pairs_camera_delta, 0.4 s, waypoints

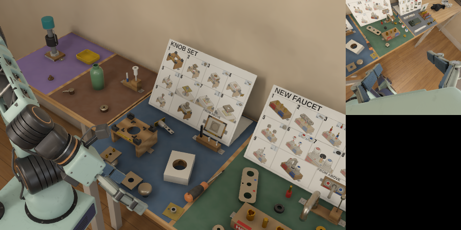R -92 179 926, 65 56 51, 41 30 -86, 138. Base. Camera 1963, 1 -75 -66

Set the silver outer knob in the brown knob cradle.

position x=-31 y=-47 z=+105 rotation rx=+5.7 ry=-27.3 rz=-9.1 | base forward=+0 left=+0 turn_left=+0.0
